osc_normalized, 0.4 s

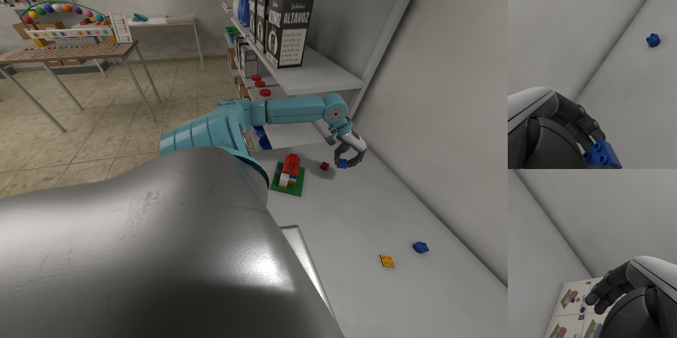R 469 -300 237, 0 0 -100, 96 29 0, 51, tips 15 14 124, 21 80 125, 4 79 125. L 499 422 138, 0 1 -100, -94 34 0, 26, tips 15 -26 124, 24 -66 126, 6 -67 125. Base. Head 78 49. Camera 91 77 582, 14 65 -75, 98 -21 0

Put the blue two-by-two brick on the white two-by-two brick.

[0.000, 0.000, 0.000, 0.000, 0.000, 0.000, -0.07, 0.000, 0.000, 0.000, 0.000, 0.000, 0.000, 0.000, 0.000, 0.000, -0.333, 0.033, 0.014, -0.004, -0.006, -0.070, 0.77, -0.002, -0.039, -0.019, -0.005, 0.021, -0.007, 0.004, 0.025, -0.006, 0.000, 0.000, 0.000, 0.000, 0.000]
